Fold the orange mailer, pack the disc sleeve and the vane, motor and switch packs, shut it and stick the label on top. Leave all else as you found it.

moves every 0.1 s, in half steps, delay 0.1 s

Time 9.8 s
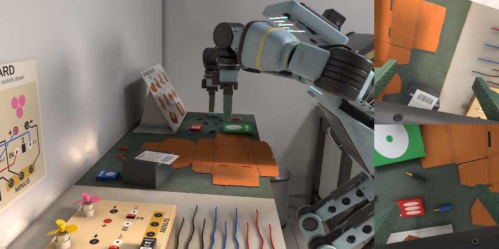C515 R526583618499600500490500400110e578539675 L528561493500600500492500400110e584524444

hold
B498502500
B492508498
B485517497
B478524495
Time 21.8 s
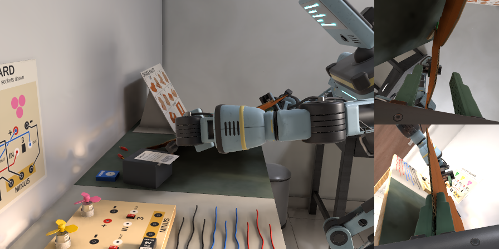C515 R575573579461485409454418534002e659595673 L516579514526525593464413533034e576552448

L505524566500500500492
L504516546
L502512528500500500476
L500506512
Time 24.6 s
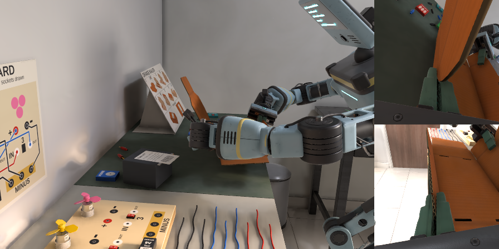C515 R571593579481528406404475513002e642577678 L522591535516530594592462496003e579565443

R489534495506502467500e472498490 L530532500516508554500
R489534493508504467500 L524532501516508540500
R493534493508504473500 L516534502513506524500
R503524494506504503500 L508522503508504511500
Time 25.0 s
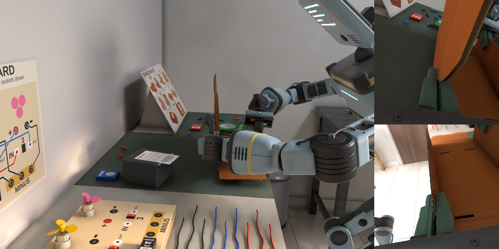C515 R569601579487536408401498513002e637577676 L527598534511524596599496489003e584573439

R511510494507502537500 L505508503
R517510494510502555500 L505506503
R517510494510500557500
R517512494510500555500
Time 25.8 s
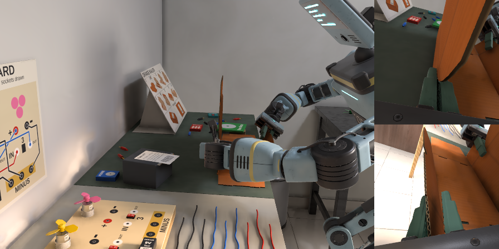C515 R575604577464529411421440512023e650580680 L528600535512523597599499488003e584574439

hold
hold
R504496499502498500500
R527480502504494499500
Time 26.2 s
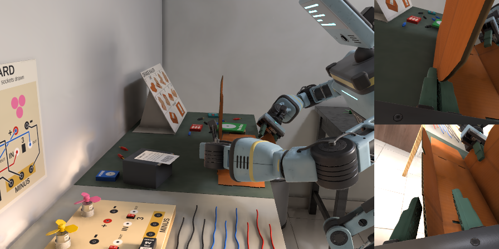C515 R576605577462528412425434511045e651580680 L528600535512523597599499488003e584574439

R553466505508486499500
R576476510516474498500e523450521
R581498517522470497500
R552530537512488498500
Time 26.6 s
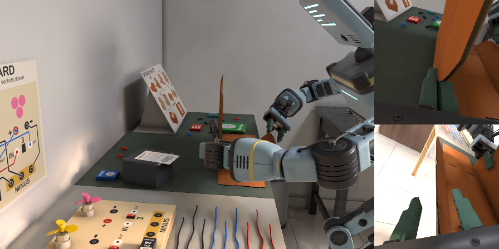C515 R588600579475536410425435495045e656571684 L528600535512523597599499488003e584574439

R514554557496512501500
R477556554488526502500
R459544538488530502500
R468524518492520501500
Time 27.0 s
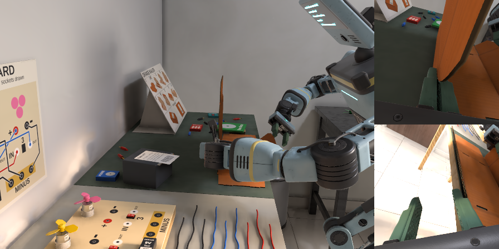C515 R589610589466534412425434503045e665570685 L528600535512523597599499488003e584574439

hold
hold
hold
hold
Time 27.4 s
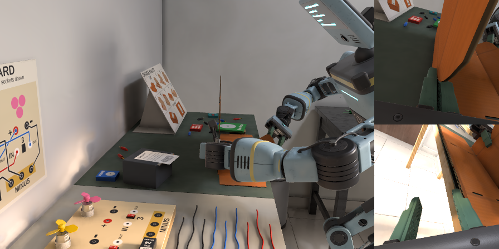C515 R587612591461532414426434510045e665571685 L528600535511523597599499489003e584574439

L503504494
L502502486
L500500474
L497500464
L497502466
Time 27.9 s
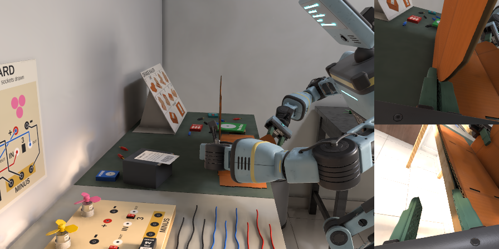C515 R587612591461532414425434510045e665571685 L528600532512523597599498488003e585574438

L496504472e503494492
L498504484
R500502500
hold
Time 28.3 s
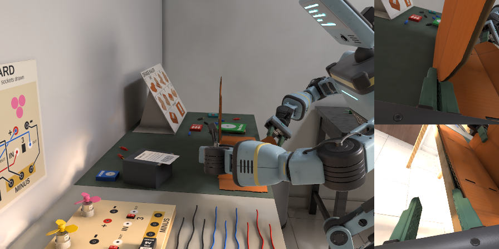C515 R587612591461532414425434509045e665571685 L527600526512523597599498488003e586573436

hold
R504518497499498510500
R509536495499496520500
R506540483500494528500
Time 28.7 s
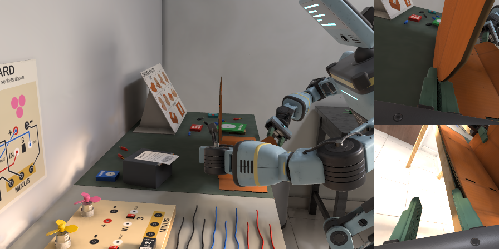C515 R587614591461531413427432509045e666573684 L527600526512523597599499488003e586573435

R498530470502496532500
R489500465506502525500
R482474472506504513500
R478462485
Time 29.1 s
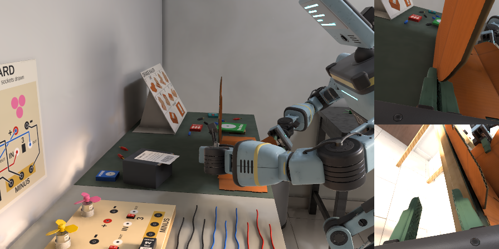C515 R586618584456524413443418506045e665582681 L527600526512523597599499488003e586573435

R475462493500502500500
R473460492
R470460484e456474506
R469464468
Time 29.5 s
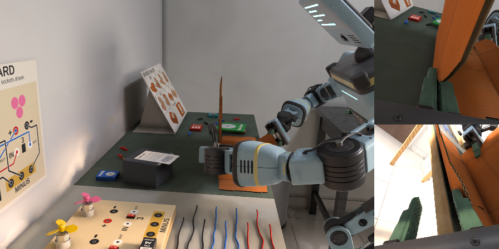C515 R581609582455524414444417507045e658578682 L527600526512522597599499488003e586573436

R473472453
R483484450
R492494455
R497498460500500500463
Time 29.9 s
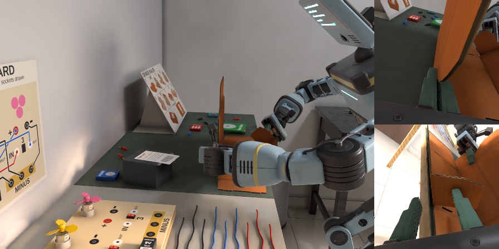C515 R576604573455524414444418507045e643572680 L527600526513522597599498487003e586573436

R499502462
R499508464
R500512474
R500508486
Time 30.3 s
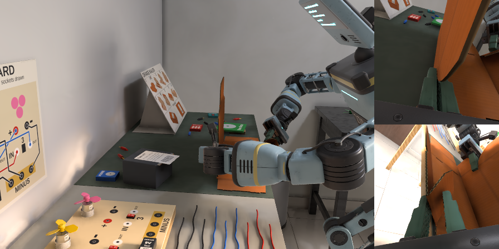C515 R576605566455524414444418507012e633566678 L527600526512523597599499488003e586573436

R499504492 L503504506500500500500
R497502496500500502537
R497500505
R498500512
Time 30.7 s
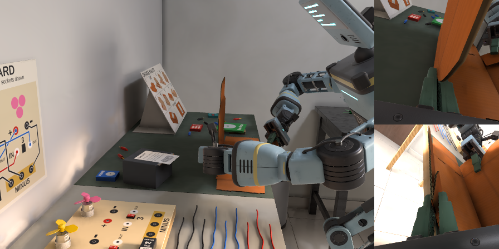C515 R576606564455523414444417507019e631566677 L527600526513523596599499487003e586572436

R500494526
R498492533
R501496534
R503500534
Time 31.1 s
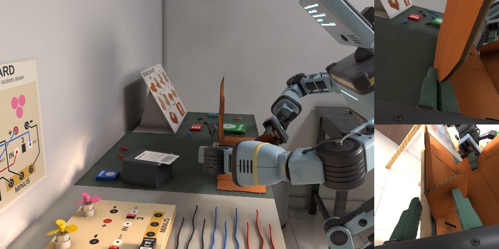C515 R576605569455523414444417507045e641570680 L527600526513523596599499487003e586572436

R503502536
R504500542
R501494548
R480480549494506497500
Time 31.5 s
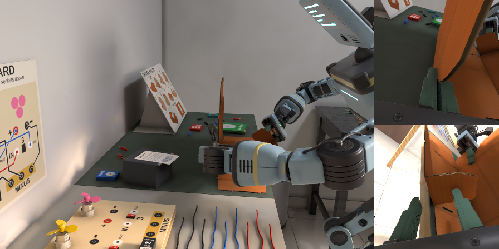C515 R577605577455524414444417507045e651576681 L527600526513523597599499487003e586572436

R454464547485512492500
R432454546478516485500
R417452544475518479500
R409452541472518474500
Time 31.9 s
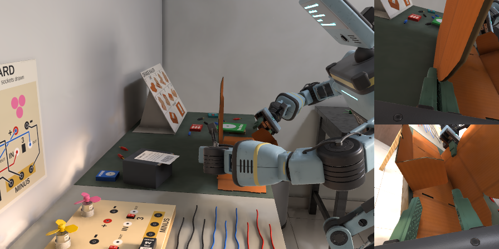C515 R569598587450518415440422519045e656578682 L527600526513523597599499487003e586573436

R408458537472514470500
R408464533473508467500
R405472529475504465500
R404482523477500463500
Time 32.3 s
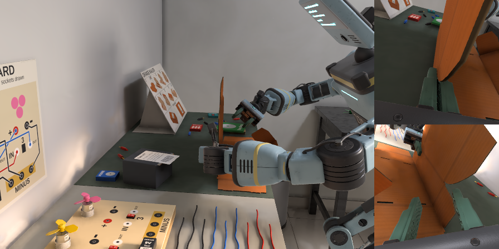C515 R546588596446513417426446540045e642578678 L527600526513523597599499487003e586573436

R409494514481494462500
R416510505489484461500
R427524498497476460500
R444540488505472461500
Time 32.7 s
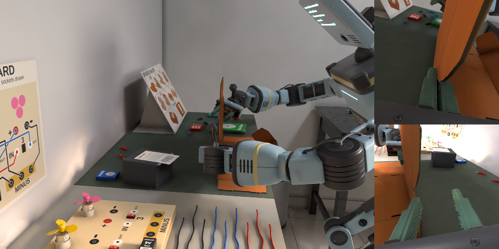C515 R527587598458517411411475538045e622578667 L527600526513523597599499487003e586573436

R465552479513470464500
R488556469517470465500
R504548467518474469500
R505528479511486480500
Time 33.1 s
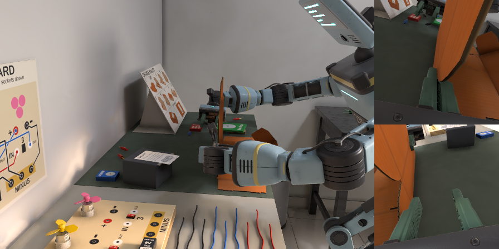C515 R522598592485534407401499515045e605574652 L527600526513523597599499487003e586573436

hold
hold
hold
R516500496
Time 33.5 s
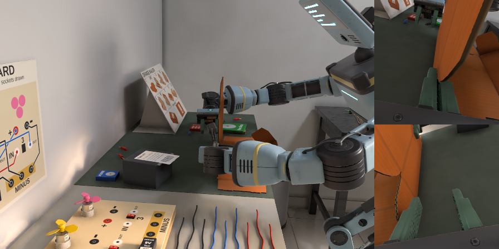C515 R522600591491538408401504511045e604573650 L527600526513523597599499487003e586573436

R535500491e529502536
R546498486496500501500e536504542
R549498475494500501500
R541500458488500502500
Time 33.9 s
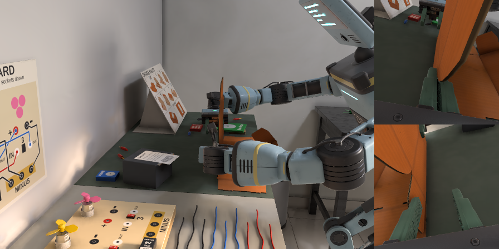C515 R528600589490537407401504512045e609574656 L527600526513523597599499487003e586572436

R526498442482500502500
R510500438480500503500
R496500442480500503463
R489500451484500502500
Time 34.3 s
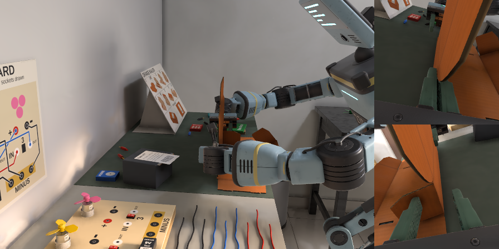C515 R534600577490524404401503511044e612582656 L527600526513523597599499487003e586572436

R486500459490502501500e488528469
R486500472494502501500e490524473
R488502484e491516479
Re494506489
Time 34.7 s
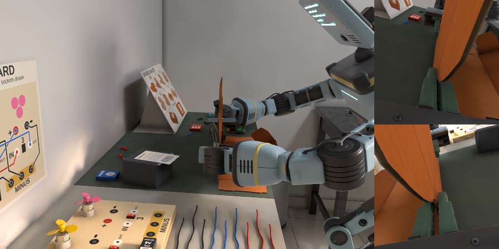C515 R532600570489517402401503511007e610586651 L527600526512523597599499488003e586573435

R497500494500500498537
R500500502
R503500510502500500500
R509500523506500499500
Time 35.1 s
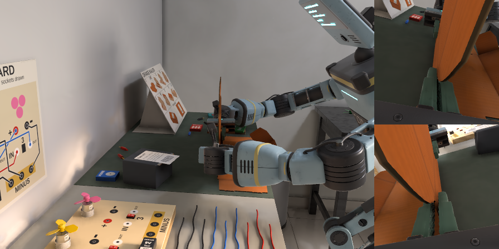C515 R532600570490517402401504511007e610586650 L527600526512523597599499488003e586573435

R513500537508500499500
R510500547512500498500
R508500547516500498500
R507500550518500498500
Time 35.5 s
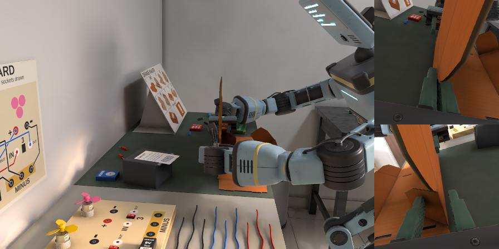C515 R534600576490523403401504511042e612584655 L527600526512523597599499488003e586573436

R506502546516498498500
R502500530510498499500
hold
R500500500
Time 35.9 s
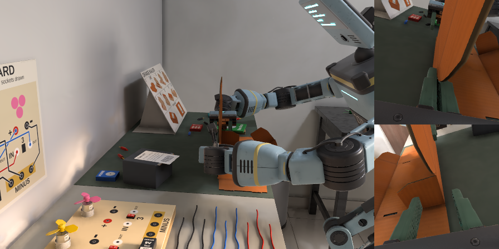C515 R535600585491533406401504511045e614579659 L527600526512523597599499488003e586573436

hold
hold
hold
R500500498
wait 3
R509496509511494509491
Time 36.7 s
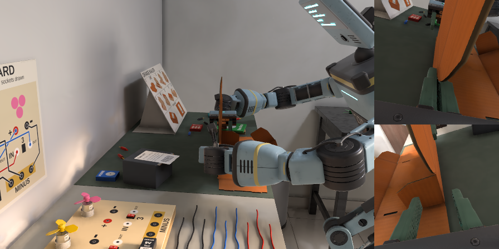C515 R535600585491533406401504511045e614579659 L527600526512523597599499488003e586573436

R519490518525486519500
R524488515536478527500
R527490506541474533500
R530490500543472534500e498452516
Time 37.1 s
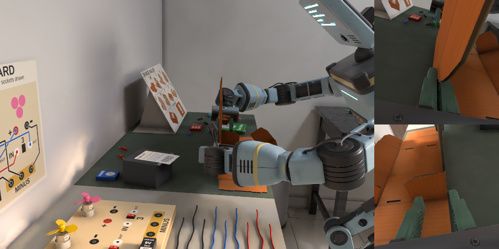C515 R538598587494547412400490501036e614574662 L527600526512523597599499488003e586573436

R530490498543474533500e498450514
R529488494543474533500
R529488494543472534500
R529486492543472534500
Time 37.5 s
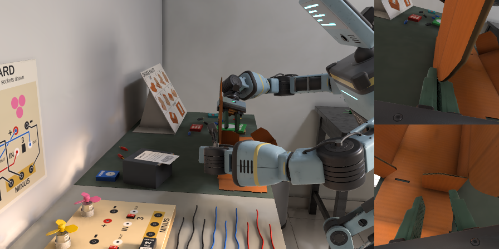C515 R546595587494574433410467472036e614563665 L527600526512523597599499488003e586573436

R529486490543474533500
R527486488541474533500
R527486488541472533500
R526486486543474533500
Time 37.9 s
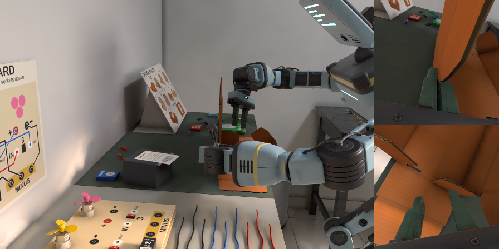C515 R552592585484589457429459443036e612555665 L527600526512523597599499488003e586573436

R524484487543474533500
R522484485543474533500e479460481
R524484485543472534500e479458479
R522484483543472534500
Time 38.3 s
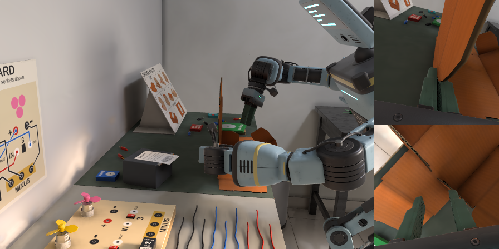C515 R557590582469593479449465422036e609549662 L527600526512523597599499488003e586573436

R522486483541474533500
R520488481541474533500
R517490479541474533500
R511498478536478527500
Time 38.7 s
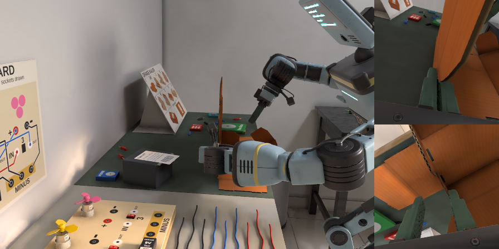C515 R562586578445583501477486404036e601541653 L527600526512523597599499488003e586573436

R505512481527484521500
R503544490516490512500e482510470
R501576496e488536487
R498586500e493550495
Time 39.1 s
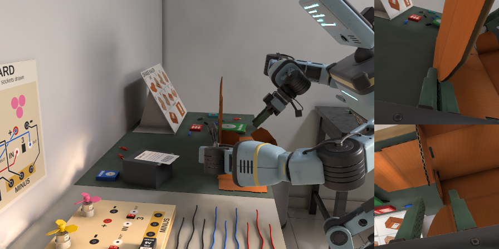C515 R563592575433574508488500401036e597543646 L527600526512523597599499488003e586573436

R494580501e495546497
R484560502
R474544504
R462516505
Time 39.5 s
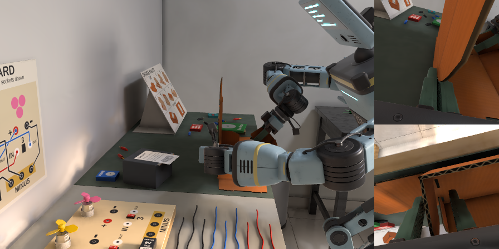C515 R562606575434574508488500401036e596550646 L527600526512523597599499488003e586573436

R454498506500500500494
R445498508
R441502508500502500488e500496500
R446510505e497498496
